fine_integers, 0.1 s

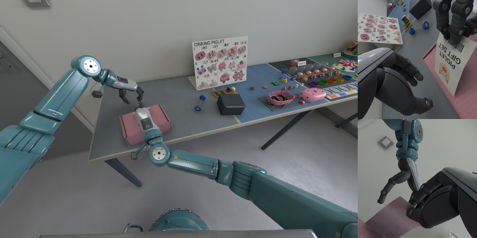R 538 157 913, 84 33 -42, 38 18 91, 0, tips 16 38 123, 22 49 124, 5 50 124. L 627 213 897, 12 6 -99, -44 90 1, 36, tips 15 -21 124, 21 -73 126, 4 -72 126. Base. Camera 176 -1 1284, 64 -1 -76, -2 -100 0
53848,15750,91339,12338,18579,11678,0,1609,3833,12254,2167,4866,12390,483,4985,12416,62665,21325,89659,-6781,29334,550,3625,1518,-2125,12430,2139,-7265,12556,423,-7236,12560,0,0,0

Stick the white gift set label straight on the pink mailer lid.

53142,15462,90138,12334,18594,11671,0,1684,4902,11877,2000,4095,12029,494,4624,12201,62666,21296,89614,-6781,29324,564,3628,1570,-2062,12447,2144,-7241,12560,375,-7235,12540,14,-18,4
